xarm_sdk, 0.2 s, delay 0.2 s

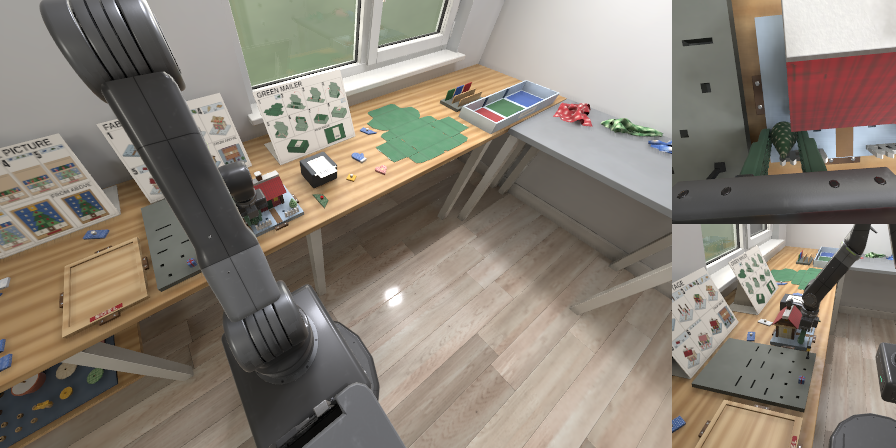R 486 -82 45, 15 0 -99, 0 -100 0, 29. Base. Camera -107 -41 706, 51 -33 -80, -54 -84 0
arm.set_servo_cartesian([485.8, -82.3, 45.1, -179.8, -8.5, 0.2])
arm.set_gripper_position(221)
base.move(0.0, 0.0, 0.0)

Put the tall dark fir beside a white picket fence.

arm.set_servo_cartesian([486.5, -82.4, 38.5, -179.9, -8.5, 0.2])
arm.set_gripper_position(145)
